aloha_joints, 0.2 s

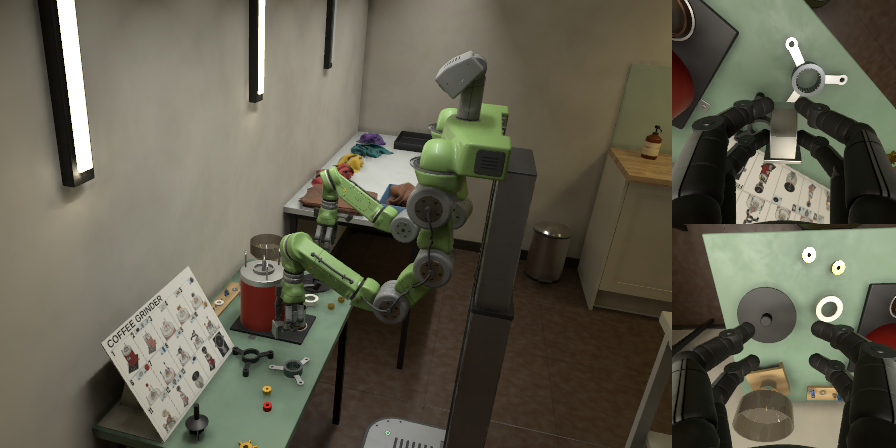R joints 10 -18 65 70 117 151 17, 470 -267 920, 4 0 -100, 0 100 0, 52, tips 19 -35 146, 18 34 146, -18 34 146, -18 -34 146. L joints -3 -10 32 95 114 150 69, 452 190 864, 6 5 -100, -63 77 1, 19, tips 19 17 147, 18 -17 146, -18 -19 147, -18 19 147. Torso joints 731. Base. Camera 5 1536 1811, 21 -89 -40, -96 -26 7
[-0.059, -0.175, 0.563, 1.650, 1.998, 2.621, 1.206, 0.15, 0.019, 0.017, 0.147, 0.018, -0.017, 0.146, -0.018, -0.019, 0.147, -0.018, 0.019, 0.147, 0.181, -0.313, 1.129, 1.214, 2.048, 2.643, 0.291, 0.41, 0.019, -0.035, 0.146, 0.018, 0.034, 0.146, -0.018, 0.034, 0.146, -0.018, -0.034, 0.146, 0.731, 0.000, 0.000, 0.000]

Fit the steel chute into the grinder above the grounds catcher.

[-0.205, -0.165, 0.651, 1.585, 1.945, 2.697, 1.073, 0.15, 0.019, 0.017, 0.147, 0.018, -0.018, 0.146, -0.018, -0.006, 0.143, -0.018, 0.006, 0.143, 0.182, -0.313, 1.129, 1.215, 2.049, 2.643, 0.291, 0.42, 0.019, -0.035, 0.146, 0.018, 0.034, 0.146, -0.018, 0.034, 0.146, -0.018, -0.034, 0.147, 0.731, 0.000, 0.000, 0.000]
